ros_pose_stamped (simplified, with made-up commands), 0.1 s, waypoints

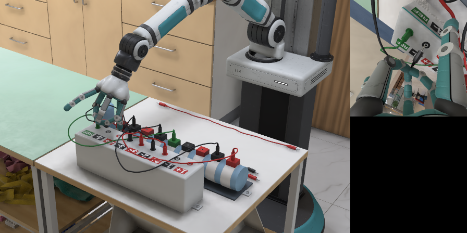R 853 -134 171, 54 -13 -83, 34 94 8, 0, tips 0 -8 135, 103 -33 138, 5 5 136, -6 5 136, -99 -32 140. Base. Camera 1972 957 1006, -72 -52 -46, -59 81 1
pose: {position: {x: 0.8526, y: -0.1341, z: 0.1710}, orientation: {x: 0.178, y: 0.940, z: -0.014, w: 0.290}}
gripper: {position: 0.0000}
thumb: {thumb_x: 0.0000, thumb_y: -0.0075, thumb_z: 0.1352}
index: {index_x: 0.1028, index_y: -0.0332, index_z: 0.1379}
middle: {middle_x: 0.0053, middle_y: 0.0049, middle_z: 0.1358}
ring: {ring_x: -0.0057, ring_y: 0.0052, ring_z: 0.1362}
little: {little_x: -0.0990, little_y: -0.0322, little_z: 0.1395}
base: {forward: 0.0000, left: 0.0000, turn_left: 0.000}

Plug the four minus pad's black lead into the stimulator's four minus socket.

pose: {position: {x: 0.8538, y: -0.1325, z: 0.1668}, orientation: {x: 0.186, y: 0.938, z: -0.013, w: 0.293}}
thumb: {thumb_x: 0.0000, thumb_y: -0.0015, thumb_z: 0.1302}
index: {index_x: 0.1040, index_y: -0.0333, index_z: 0.1370}
middle: {middle_x: 0.0003, middle_y: 0.0010, middle_z: 0.1318}
ring: {ring_x: -0.0007, ring_y: 0.0012, ring_z: 0.1322}
little: {little_x: -0.0993, little_y: -0.0322, little_z: 0.1393}
base: {forward: -0.0003, left: 0.0002, turn_left: 0.000}
